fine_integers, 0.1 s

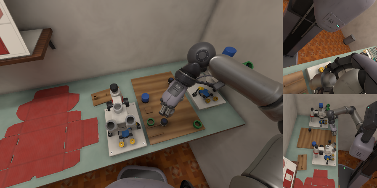R 335 -78 210, 1 0 -100, -74 67 -1, 28, tips 13 19 104, 20 59 105, 6 59 105, -9 35 47. Base. Camera 124 4 588, 59 5 -81, 8 -100 0
33465,-7817,20968,-12637,28652,-109,2758,1293,1884,10415,1988,5916,10505,561,5888,10516,-861,3548,4686,0,0,0

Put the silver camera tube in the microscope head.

32995,-2837,25516,-12631,28648,-55,1271,1416,3468,10003,1875,5034,10296,504,5175,10223,-859,3551,4678,2,2,-1
